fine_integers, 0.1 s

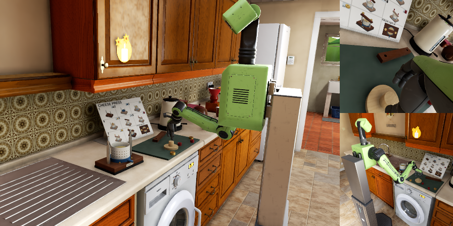R 519 -404 89, 0 0 -100, 60 -80 0, 46, tips 15 16 124, 24 77 125, 6 77 125, -10 40 66. Base. Camera -117 1096 605, 39 -90 -22, -91 -40 4
51890,-40365,8919,-29760,-9987,31,4620,1515,1624,12432,2352,7747,12525,585,7742,12493,-989,4030,6647,0,0,0

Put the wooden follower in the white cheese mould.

51722,-40887,8822,-29903,-9743,70,4653,1528,1589,12435,2359,7754,12487,584,7760,12497,-988,3984,6628,3,0,-1
